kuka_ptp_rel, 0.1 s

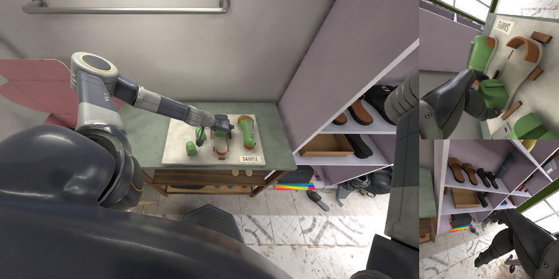R joints 3 112 72 124 -79 -107 -101, 282 -442 328, 9 4 -99, 92 -38 7, 96, tips 15 -12 123, 21 106 124, 4 106 125, -13 107 122, -28 104 102. L joints 45 89 -128 97 -153 15 -157, 526 151 57, 47 17 -86, -32 95 2, 65, tips 15 -8 125, 24 -87 125, 7 -89 125, -10 -43 56, -22 -42 51. Torso joints 621. Base. Head 23 57. Camera 97 28 648, 49 21 -84, 40 -92 0

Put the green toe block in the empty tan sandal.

L: PTP_REL {A1 -0.13, A2 -0.08, A3 -0.13, A4 -0.23, A5 0.04, A6 -0.22, A7 -0.02}
L: GRIP(50.9)
L: SET_thumb({thumb_x -1.5, thumb_y 23.0, thumb_z 6.0})
L: SET_index({index_x 1.2, index_y -11.8, index_z 1.5})
L: SET_middle({middle_x 0.4, middle_y -11.9, middle_z 2.5})
